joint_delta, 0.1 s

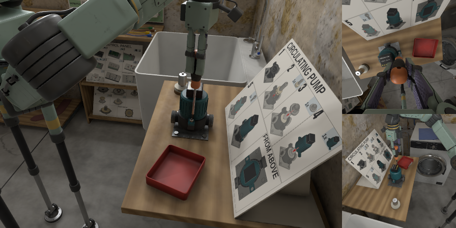R joints 30 121 -67 92 -57 108 74, 626 191 243, 0 0 -100, 0 -100 0, 31. Torso joints 602. Base. Camera 790 -364 511, -31 74 -60, 92 40 2

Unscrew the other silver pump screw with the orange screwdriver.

R506505496503505493797490 B500500500
